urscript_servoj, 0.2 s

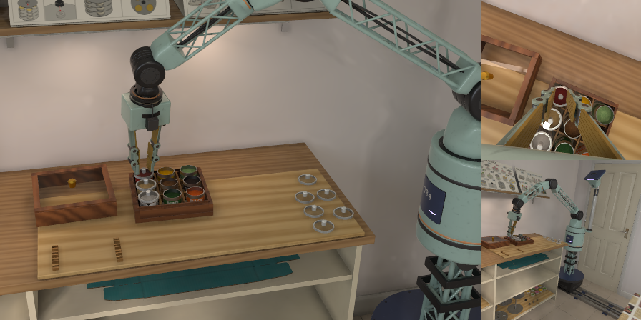R joints 8 55 72 -15 50 78, 997 -206 102, 5 -21 -98, -97 -22 0, 32. Torso joints 158. Camera 1190 1565 1066, -24 -85 -47, -97 26 2
servoj([0.1419, 0.9528, 1.2564, -0.2647, 0.8696, 1.3680])
rq_move(209)
set_torso([0.158])

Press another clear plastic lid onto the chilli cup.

servoj([0.1416, 0.9532, 1.2566, -0.2657, 0.8701, 1.3692])
rq_move(208)
